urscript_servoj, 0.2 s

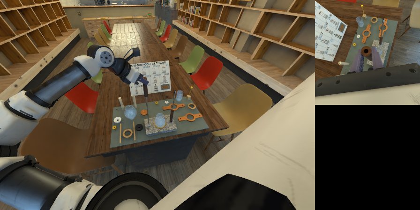R joints -48 99 70 116 64 61 11, 663 -231 1154, 10 -69 -72, -99 -14 0, 20. Torso joints 671. Base. Head -32 46. Camera 238 -42 1463, 59 -37 -72, -53 -85 0
servoj([-0.8409, 1.7292, 1.2185, 2.0269, 1.1240, 1.0565, 0.1992])
rq_move(209)
set_torso([0.671])
set_base([0.000, 0.000, 0.0000])
set_head([-0.5572, 0.8056])

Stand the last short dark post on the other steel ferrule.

servoj([-0.8479, 1.7060, 1.2550, 2.0503, 1.1572, 1.0300, 0.2011])
rq_move(255)
